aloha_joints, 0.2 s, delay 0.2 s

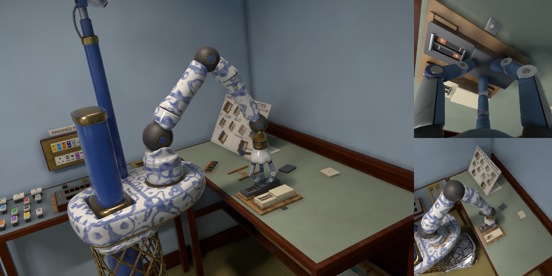R joints 5 39 -14 118 19 26 -26, 443 -112 56, -1 0 -100, 99 -12 -1, 30, tips 0 -24 145, 19 12 145, -19 11 145. Torso joints 585. Base. Camera -424 -1153 760, 48 81 -34, 83 -55 -13
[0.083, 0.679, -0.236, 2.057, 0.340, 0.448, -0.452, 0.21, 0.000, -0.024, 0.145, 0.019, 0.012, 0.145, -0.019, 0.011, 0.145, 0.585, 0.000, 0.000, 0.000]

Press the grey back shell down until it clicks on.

[0.095, 0.704, -0.222, 2.053, 0.350, 0.423, -0.462, 0.09, 0.000, -0.018, 0.144, 0.012, 0.007, 0.142, -0.011, 0.006, 0.142, 0.583, 0.000, 0.000, 0.000]
